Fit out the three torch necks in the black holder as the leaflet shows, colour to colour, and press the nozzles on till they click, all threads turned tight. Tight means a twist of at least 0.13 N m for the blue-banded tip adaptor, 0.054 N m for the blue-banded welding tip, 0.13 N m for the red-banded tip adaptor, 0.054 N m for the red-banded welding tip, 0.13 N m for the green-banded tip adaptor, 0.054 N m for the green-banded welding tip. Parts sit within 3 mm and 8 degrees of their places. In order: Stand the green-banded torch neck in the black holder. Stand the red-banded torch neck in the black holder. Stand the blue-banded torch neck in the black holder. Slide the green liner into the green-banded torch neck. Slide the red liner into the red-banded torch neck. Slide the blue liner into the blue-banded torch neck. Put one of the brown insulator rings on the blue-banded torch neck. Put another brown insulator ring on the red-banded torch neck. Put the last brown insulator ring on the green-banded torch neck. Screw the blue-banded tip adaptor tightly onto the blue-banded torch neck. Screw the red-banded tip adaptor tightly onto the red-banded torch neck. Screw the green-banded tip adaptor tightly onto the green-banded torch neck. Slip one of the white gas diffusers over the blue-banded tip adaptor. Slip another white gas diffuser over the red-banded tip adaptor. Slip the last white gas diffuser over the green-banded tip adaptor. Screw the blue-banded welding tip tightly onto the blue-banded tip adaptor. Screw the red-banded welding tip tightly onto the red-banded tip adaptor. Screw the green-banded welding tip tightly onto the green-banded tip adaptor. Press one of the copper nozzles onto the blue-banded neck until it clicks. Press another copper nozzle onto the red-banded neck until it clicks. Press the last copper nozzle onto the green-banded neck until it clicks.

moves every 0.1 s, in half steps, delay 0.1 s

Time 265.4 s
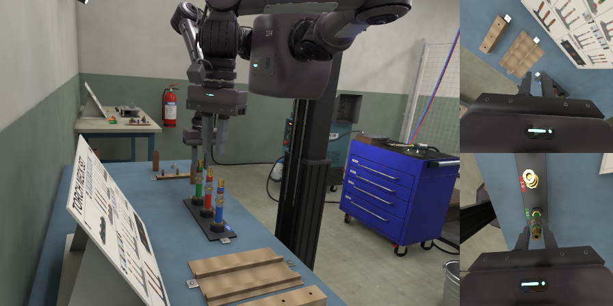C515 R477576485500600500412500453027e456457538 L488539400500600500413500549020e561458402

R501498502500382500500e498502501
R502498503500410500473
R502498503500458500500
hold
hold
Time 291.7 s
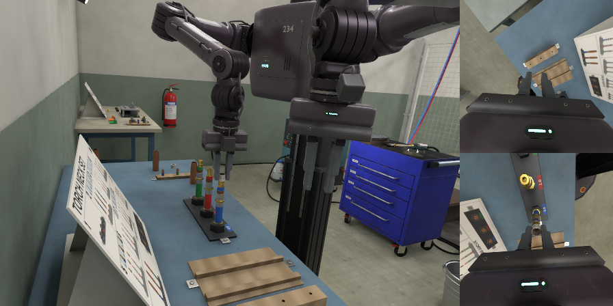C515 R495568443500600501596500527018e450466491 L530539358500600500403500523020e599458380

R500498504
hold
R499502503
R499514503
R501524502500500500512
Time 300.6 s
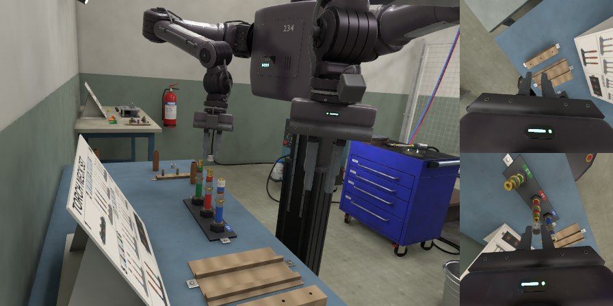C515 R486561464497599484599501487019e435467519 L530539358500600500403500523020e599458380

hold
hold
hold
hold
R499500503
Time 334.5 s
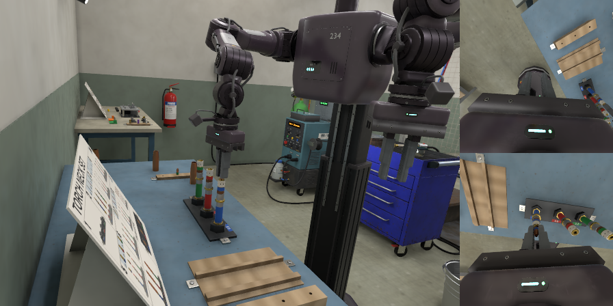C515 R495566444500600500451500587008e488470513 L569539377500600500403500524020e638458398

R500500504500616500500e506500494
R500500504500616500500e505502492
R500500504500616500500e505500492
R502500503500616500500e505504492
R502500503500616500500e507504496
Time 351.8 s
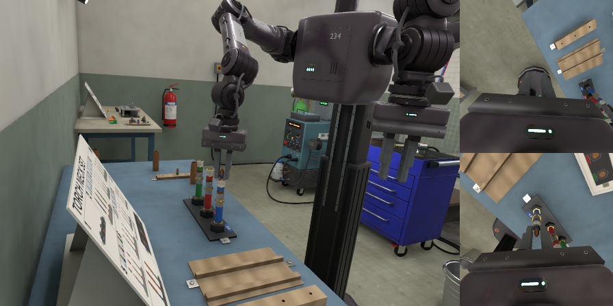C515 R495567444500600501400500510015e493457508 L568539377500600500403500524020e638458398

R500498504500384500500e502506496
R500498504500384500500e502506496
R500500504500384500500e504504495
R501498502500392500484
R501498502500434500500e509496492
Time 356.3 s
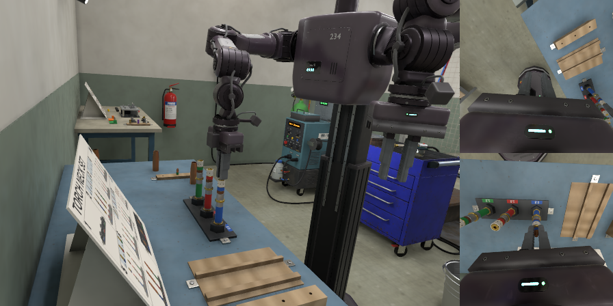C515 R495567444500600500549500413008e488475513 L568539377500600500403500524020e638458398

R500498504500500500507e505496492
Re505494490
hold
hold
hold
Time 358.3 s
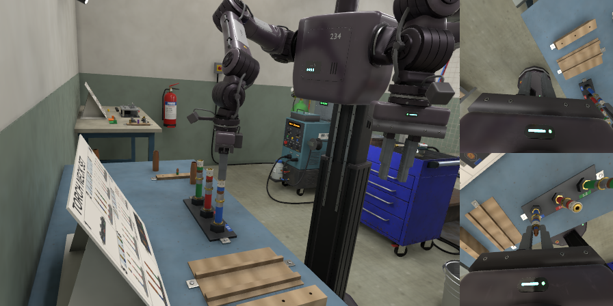C515 R495567444500600500490500600015e494456508 L569539377500600500403500524020e638458398

R502498503499384498500e502506496
R502500503500382500500e501508497
R500500504500384500500e504504495
R501498502500384500500e504504495
R501498502500384500500e504504495
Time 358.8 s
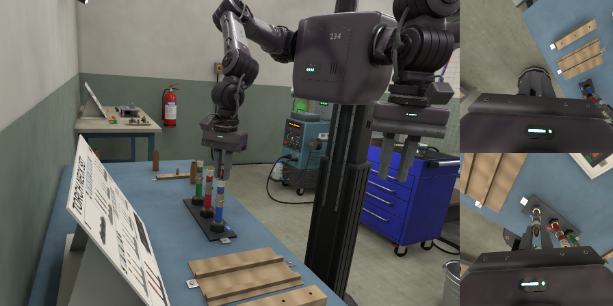C515 R495567444500600500406500535015e494456508 L568539377500600500403500524020e638458398

R500498504499384498500e502502496
R500498504499382498500e502504496
R499498503498382501500e501508497
R499498503498384501500e502506496
R500498504500392500484e504502495
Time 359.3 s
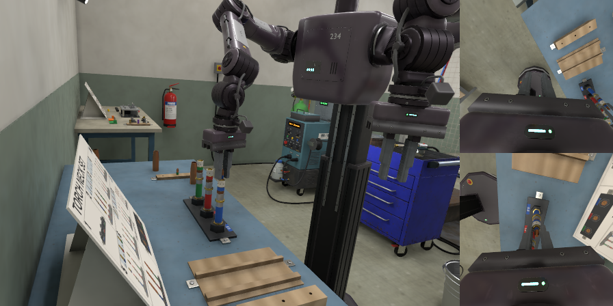C515 R495567444500600500436500423015e494456508 L568539377500600500403500524020e638458398

R502498503500432500500
hold
hold
R500500504500508500500e496516500
R500500504500550500500e484538508
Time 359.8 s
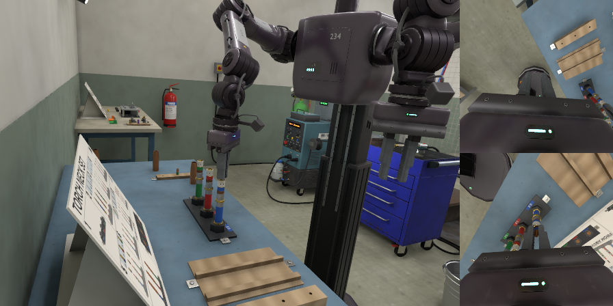C515 R495567443500600500462500408008e494455508 L568539377500600500403500524020e638458398

R500500504500594500500
R500500504500614500500
R500500504500618500500
R500500504500618500500
R500500504500618500500e496528500
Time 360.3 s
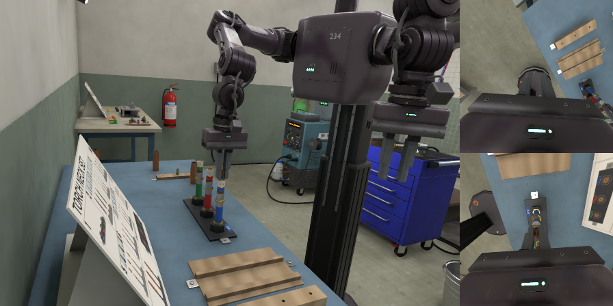C515 R495567443500600500403500475009e490465511 L568539377500600500403500524020e638458398

R502500503500616500500
R502500503500616500500
R502500503500618500500e502522499
R502500503500618500500e503504493
R502500503500616500500e505498492
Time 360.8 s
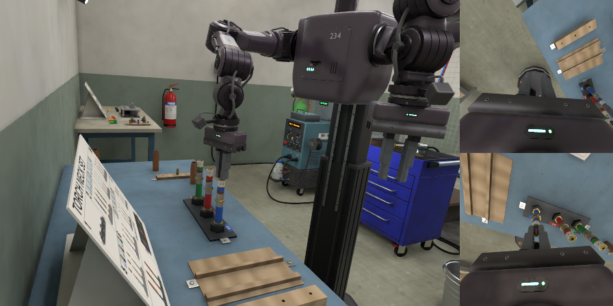C515 R495567444500600500436500577009e488472513 L568539377500600500403500524020e638458398

R499500503500616500500e504502495
R499500503500618500500e504506495
R500500504500618500500e503502493
R500500504500618500500e505498497
R500500504500618500500e504502495
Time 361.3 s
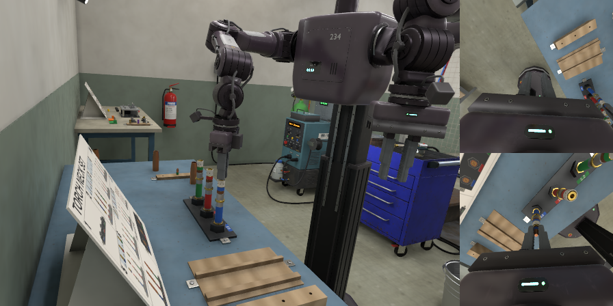C515 R495567443500600500541500591009e488471513 L568539377500600500403500524020e638458398

R500500504501616502500e505502490
R500500504500618500500e504500491
R500498504500618500500e503506493
R502498503500618500500e505506492
R502498503500616500500e507500496
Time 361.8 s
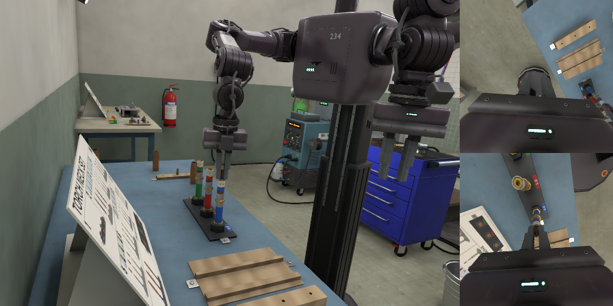C515 R495567444500600500600500503009e488471513 L568539377500600500403500524020e638458398

R502498503500616500500e505504492
R502498503500618500500
R501498502498610501500
R500500504498568501500
R500500504500524500500
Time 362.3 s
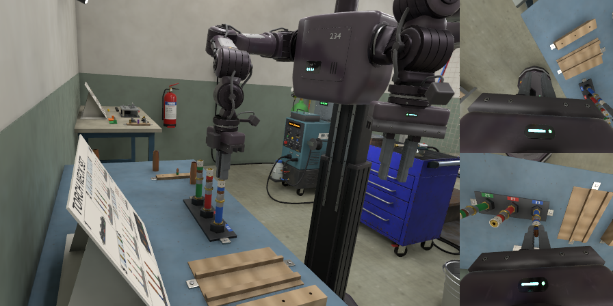C515 R495567444500600500553500415009e488475513 L568539377500600500403500524020e638458398

hold
hold
R500500504500500500510
R500500504500500500507
hold
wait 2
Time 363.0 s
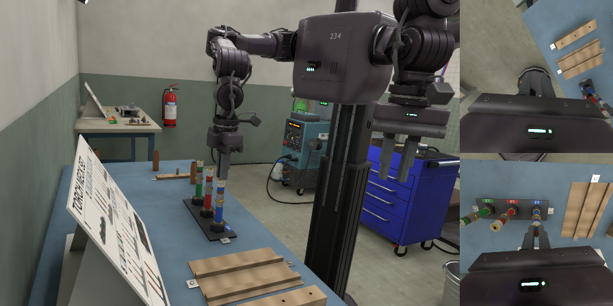C515 R495567444500600500549500413008e488476514 L568539377500600500403500524020e638458398

hold
hold
hold
hold
hold
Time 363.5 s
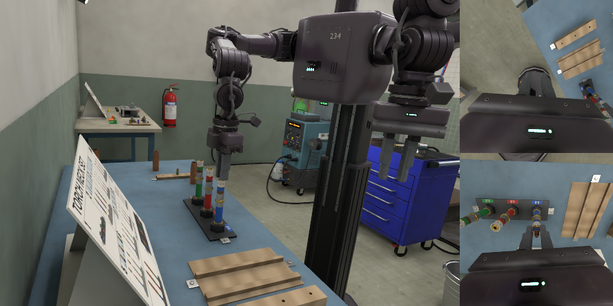C515 R495568444500600500549500413015e488476514 L568539377500600500403500524020e638458398

hold
R501474502e503482493
R500450504500498500508e501458497
R498438511500492500500e494440506
R496438524500484500500e494436513
R489452550500476500500e481438538
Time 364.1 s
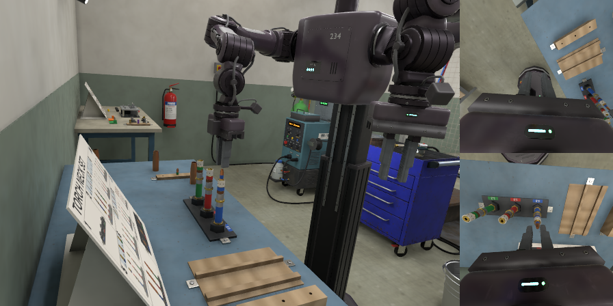C515 R494557445500600500553500415019e487467515 L569539377500600500403500524020e638458398

R478472578500468500500
R472494601500462500500
R469512615500456500500
R469522619501454497500e468494596
R469526619502454499500e477494595
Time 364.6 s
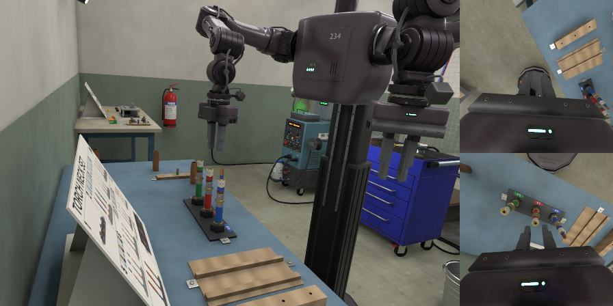C515 R488554469500600500579500439023e478458535 L568539377500600500403500524020e638458398

R471526618500454500500e483504601
R471528618500454500500e490514604
R469528619500454500500e499512603
R469528619500454500500e508514602
R468528617500454500500e516528611
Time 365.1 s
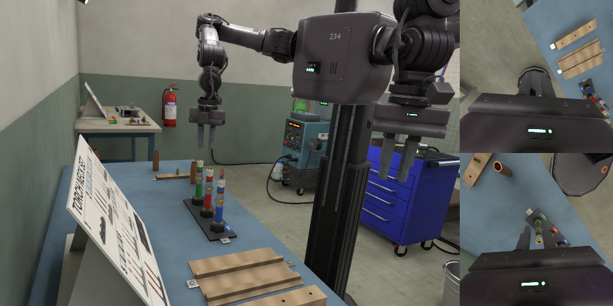C515 R479562502500600499598500479023e474458565 L568539377500600500403500524020e638458398

R468528617500454500500e526536612
R471528618501454502500e536542605
R471530618501454502500e545540601
R469534615500454500500e551532591
R470540609500454500500e550524572
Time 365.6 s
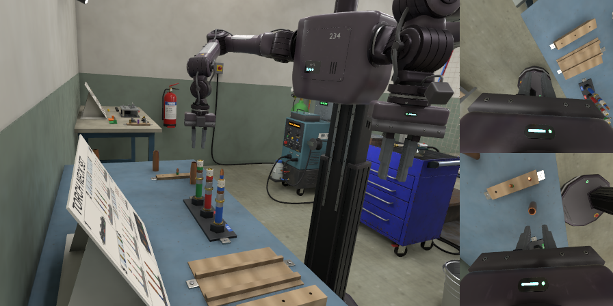C515 R471570534500600499597500522023e484468597 L568539377500600500403500524020e638458398

R476550596501456502500
R479558579501460502500
R487562554501466502500
R493560530501474502500
R498546511500482500500
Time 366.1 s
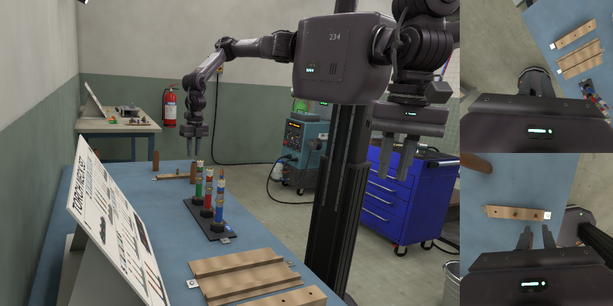C515 R465586555500600500583500556023e493473610 L568539377500600500403500524020e638458398

R501528502500488500500e491510486
R503512501
hold
hold
hold
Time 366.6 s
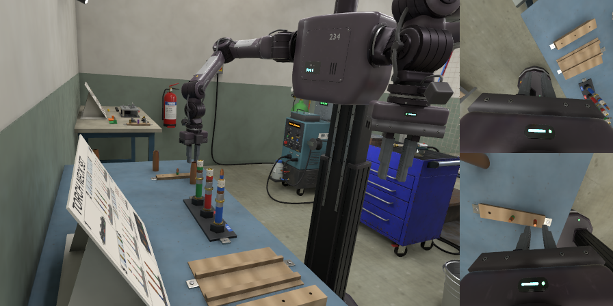C515 R465592556500600500578500562023e491475607 L568539377500600500403500524020e638458398

hold
hold
hold
R502498499
hold
R502498499
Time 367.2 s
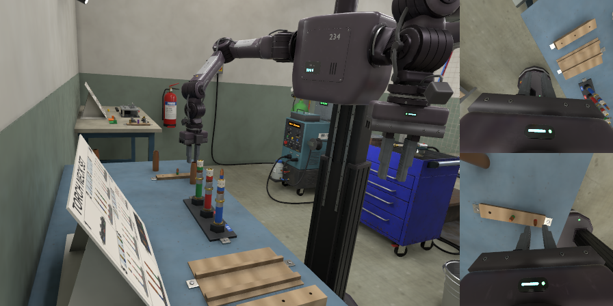C515 R465592556500600500578500562023e491475607 L568539377500600500403500524020e638458398

hold
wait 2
R499518498
R499536498
R499542498
R500540500
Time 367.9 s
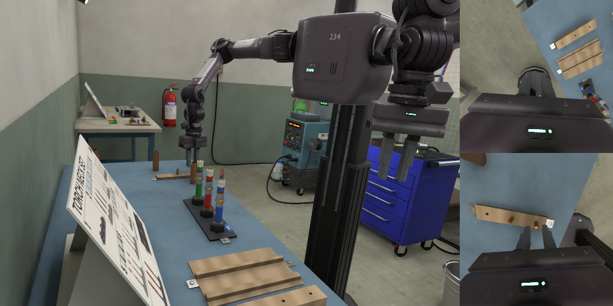C515 R464597555500600500578500562023e489476605 L568539377500600500403500524020e638458398

R503532501
R503522501498498501476e496518490
R501512502
hold
R502498499500500500500
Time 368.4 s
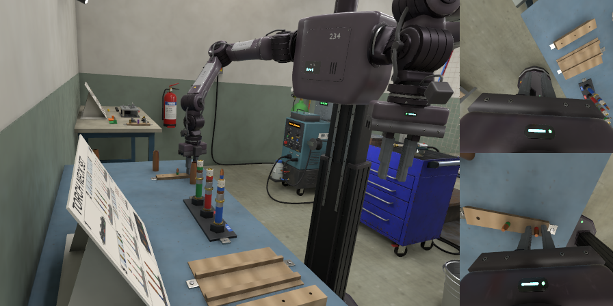C515 R464604555500600500578500563012e487479601 L568539377500600500403500524020e638458398

hold
hold
hold
hold
R501474502500490500500
R501446502500474500500
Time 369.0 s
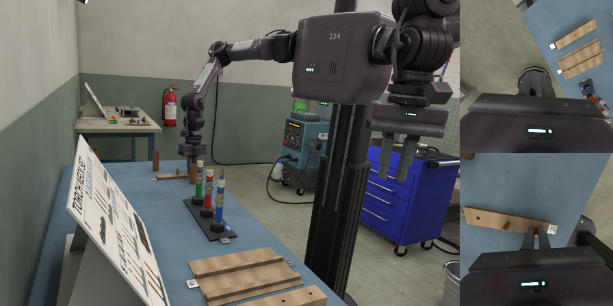C515 R464603555500600500577500564008e487479601 L568539377500600500403500524020e638458398

R502424499500446500500
R504412495500420500500
R508414476500410500500
R514424451500406500500
R518438427502400499500
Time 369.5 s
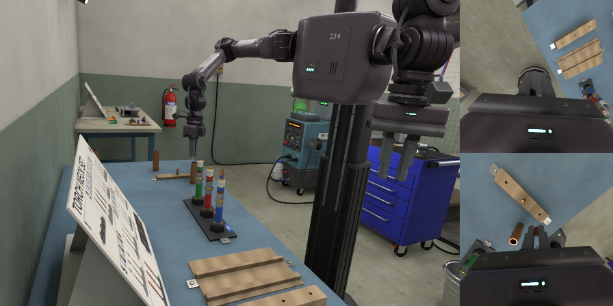C515 R465582551500600499523501597008e493474609 L568538377500600500403500524020e638458398

R521450411502396499500e455490443
R526460403500394500500e449486431
R528466402500394500500e451484422
R528468402500394500500
R527470400500394500500
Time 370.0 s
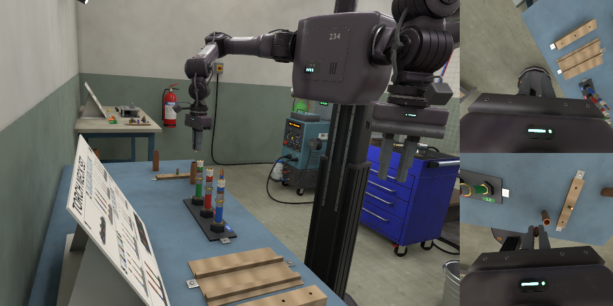C515 R471570525500600500429500571008e482471595 L568539377500600500403500524020e638458398

R527472400497396499500
R527472400497394499500e475480400
R527470400500394500500e480474394
R527470400500394500500e489472393
R527472400500394500500
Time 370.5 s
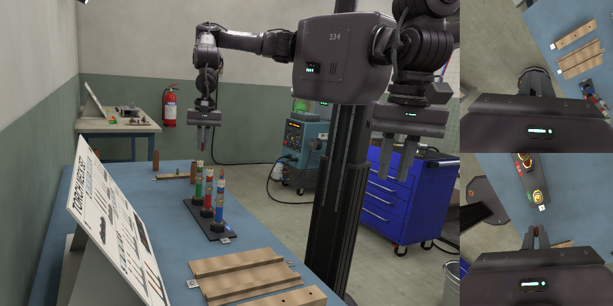C515 R478562497500600500403500476008e474466568 L568539377500600500403500524020e638458398

R525474401498396501500
R524478404497400499500
R524484411499406498500
R521498428500420500500
R513510446498436501500
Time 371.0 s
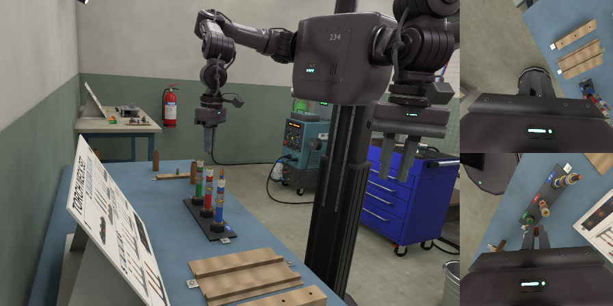C515 R485557470501600500463501407008e476459541 L568539377500600500403500524020e638458398

R508516471498454501500
R502518492498472501500
R501512502500488500500
hold
hold
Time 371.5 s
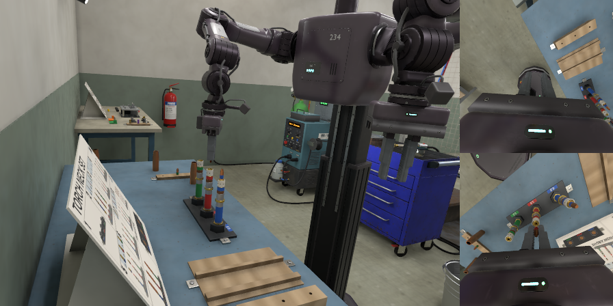C515 R486561464500600500493500400008e479460531 L568539377500600500403500524020e638458398

hold
hold
R499498503
hold
hold
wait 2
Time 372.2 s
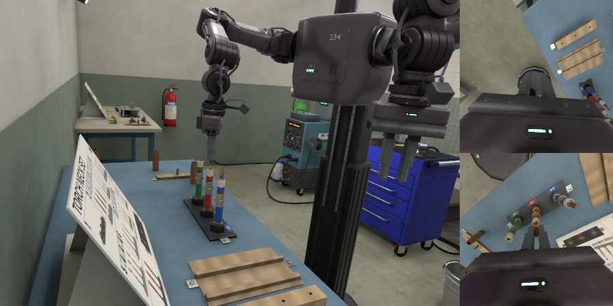C515 R486560464500600501493501400008e479460531 L568539377500600500403500524020e638458398

hold
R502498506
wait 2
R499500503
R499500503500498500500
hold
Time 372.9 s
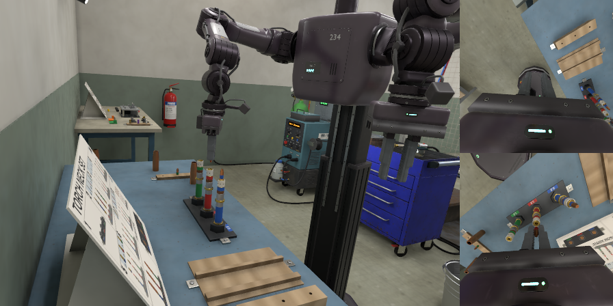C515 R486561464500600501493501400008e479460531 L568539377500600500403500524020e638458398

hold
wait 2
R502512503
R502526503497500499500
R500528504
R500520504
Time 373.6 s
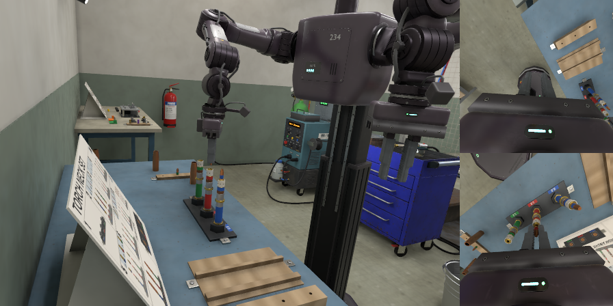C515 R486564464500600500493500400008e479461531 L569539377500600500403500524020e638458398

hold
hold
R502498503
hold
hold
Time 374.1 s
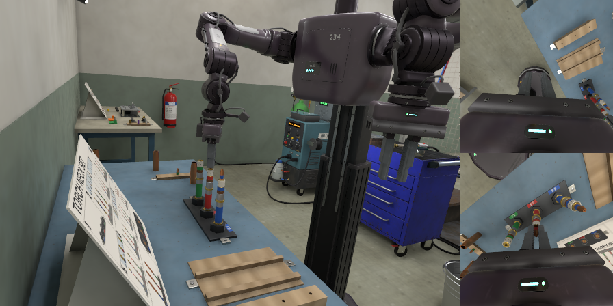C515 R486566464500600500493500400008e478463531 L568539377500600500403500524020e638458398

R499502503
R499504503
hold
hold
R502504503500548500500
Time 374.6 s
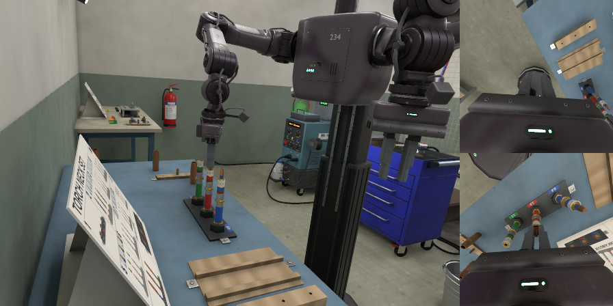C515 R486566464500600500493500400008e479463531 L569539377500600500403500524020e638458398

R501504502500596500500
R500504504500612500500
R500504504500614500500
R500504504500616500500e498524501
R500504504500616500500e500506496
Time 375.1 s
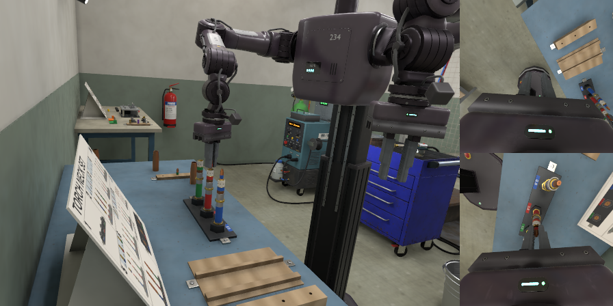C515 R486566464500600500425500434008e477469532 L568539377500600500403500524020e638458398

R500506504500614500500
R500506504500614500500e501506494
R500506504500614500500e502498492
R500506504500614500500e500502493
R500506504500614500500e501506494
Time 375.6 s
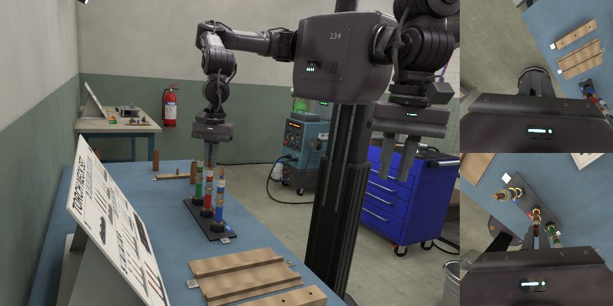C515 R486567464500600500407500536008e477470532 L569539377500600500403500524020e638458398

R502506506499614498500e502504496 Le494498499
R502506506499614498500e501500494 Le494500499
R502506506502614499500
R500506504502614499500e503508493
R500506504501614497500e501502494
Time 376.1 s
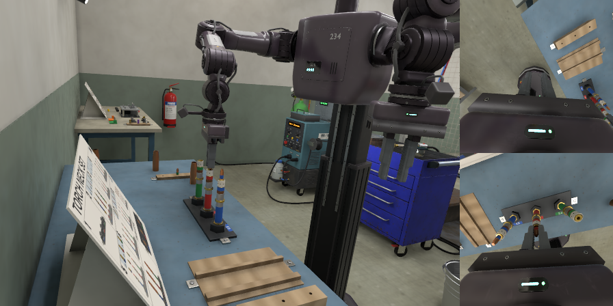C515 R486567464499600500488500599008e477470533 L568539377500600500403500524020e638458398

R502506506500614500500e501498494
R502506506500614500500
R502506506500614500500e501508497
R502506506499614498500e501504494 Le494498499
R502506506499614498500e503500493 Le494500499
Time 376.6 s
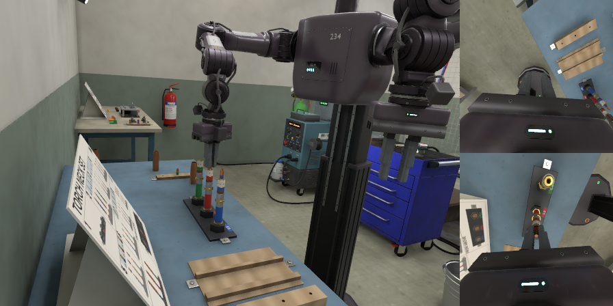C515 R486567464500600500582500557008e477470533 L569539377500600500403500524020e638458398

R502506503502614499500e503504493 Le494498499
R502506503502614499500e503504493 Le494494499
R503506505499614498500
R503506505499614498500e498526504
R503506505500606500500
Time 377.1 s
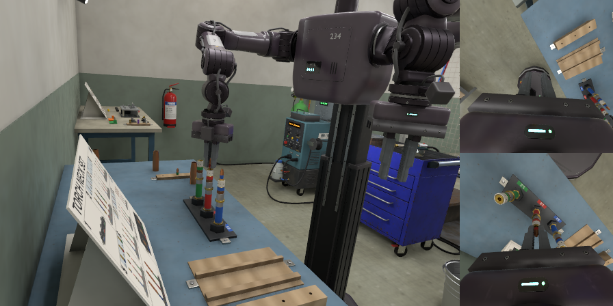C515 R486567464500600500589500454008e477471533 L568539377500600500403500524020e638458398

R502506506500566500500
R500506504
hold
R503506505500502500500
hold
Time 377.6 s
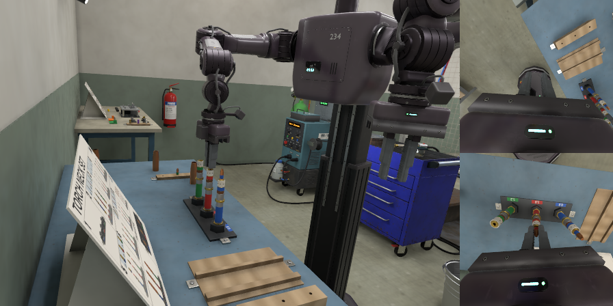C515 R486567464500600500555500417008e477474534 L569539377500600500403500524020e638458398

R500506504
R500506504500500500510
R502506506500500500507
hold
R500506504
